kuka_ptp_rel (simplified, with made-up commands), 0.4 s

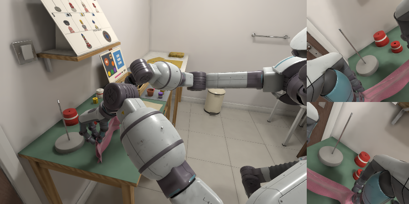R joints 111 13 -61 78 37 -87 51, 939 70 915, 5 -1 -100, 100 2 5, 0, tips 22 49 153, 30 67 155, 6 61 154. L joints 100 38 -43 89 43 -83 32, 933 265 914, 6 1 -100, -100 -2 -6, 0, tips 21 -44 154, 30 -61 154, 6 -61 154. Torso joints 284. Base. Camera 611 691 1359, 19 -85 -49, -97 -24 3

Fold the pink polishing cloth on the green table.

R: PTP_REL {A1 -5.83, A2 5.80, A3 -3.69, A4 15.80, A5 -9.60, A6 0.28, A7 9.19}
L: PTP_REL {A1 -10.24, A2 6.99, A3 1.23, A4 14.54, A5 -6.76, A6 6.73, A7 7.83}
SET_torso({t1 1.8})
